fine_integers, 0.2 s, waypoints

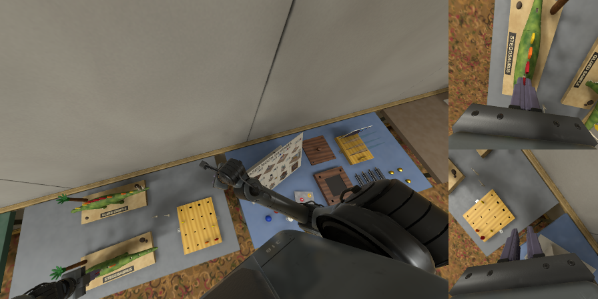R 325 -68 320, 21 21 -95, 70 -71 0, 18. L 299 594 184, 0 0 -100, 97 -24 0, 4. Base. Camera 206 -31 995, 30 -20 -93, -56 -83 0
32490,-6836,32011,-27706,-11373,-4186,1842,29908,59393,18413,-24759,-19295,61,358,0,0,0

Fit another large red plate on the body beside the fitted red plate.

32492,-6835,32015,-27713,-11501,-4233,1841,30113,59385,17875,-24757,-19297,58,0,5,49,2
